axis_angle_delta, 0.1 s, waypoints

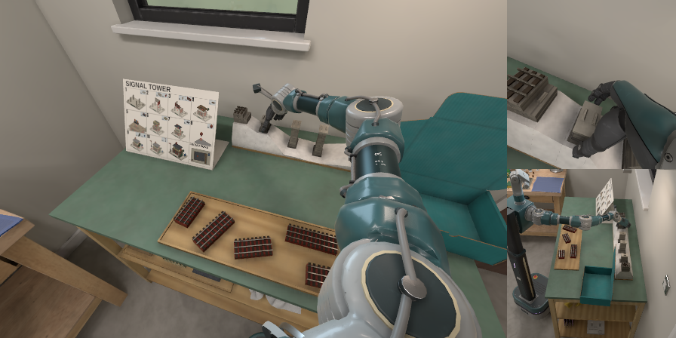R 639 -610 111, 32 17 -93, 51 -86 2, 82, tips 15 -8 124, 24 89 125, 6 89 125, -10 40 61, -21 40 55. Base. Head -42 46. Camera 113 -60 608, 52 -46 -72, -67 -74 0

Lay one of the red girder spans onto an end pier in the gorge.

position: -0.1 0.0 0.0; rotation: 0.55 0.37 -0.75 0.9; gripper: 8.0; thumb: 0.0 0.4 0.0; index: 0.0 0.2 0.0; middle: 0.0 0.1 0.0; ring: 0.0 0.0 0.3; little: 0.1 -0.1 0.3
base: 0.0 0.0 0.0
head: 0.6 -0.1
